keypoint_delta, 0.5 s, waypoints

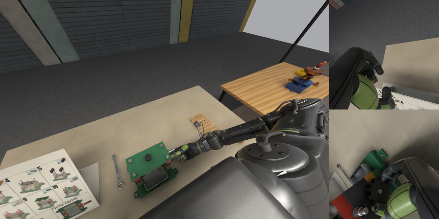R 29 555 200, -89 -1 -45, -19 92 35, 39, tips 16 19 124, 23 73 125, 6 73 125, -10 43 56, -22 42 51. L -478 264 109, 0 100 0, 88 0 -47, 14, tips 17 -26 106, 17 -68 107, 6 -43 74, -10 -40 66, -21 -39 59. Base. Head -28 47. Camera 1423, 0 73 68, 100 0 0

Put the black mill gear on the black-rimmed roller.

R496499498497516506503484494t507556471i497468489m499471487r500500500l500500500 L500500500t500500500i499500501m500500500r500500500l500500500 B500500500
